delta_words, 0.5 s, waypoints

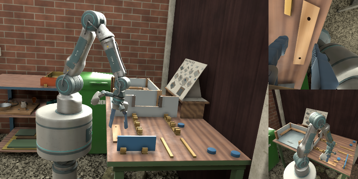R -95 498 1196, -19 98 -2, -97 -19 -13, 72. Base. Camera 1312, 2 23 97, 100 -7 0

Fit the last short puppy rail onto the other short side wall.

R right 4 down 28 away 1 tipaway 0 close 9 B500500500
